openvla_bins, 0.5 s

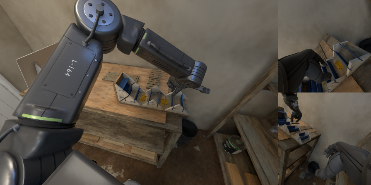R 441 148 326, -23 55 81, 13 -80 58, 48, tips 13 9 105, 18 69 106, 3 70 105, -11 70 102, -23 72 92. L 167 1 528, -21 67 71, -24 67 -70, 12, tips 13 -22 104, 12 -57 106, 5 -37 62, -8 -34 55, -18 -33 50. Base. Head 28 44. Camera 535, 0 -72 -69

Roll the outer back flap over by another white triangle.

128 128 128 128 128 128 149 128 128 128 128 128 128 128 128 128 128 128 128 128 128 128 198 163 136 128 128 129 39 128 128 128 128 128 128 128 128 128 128 128 128 128 128 128 128 128 128 128 128
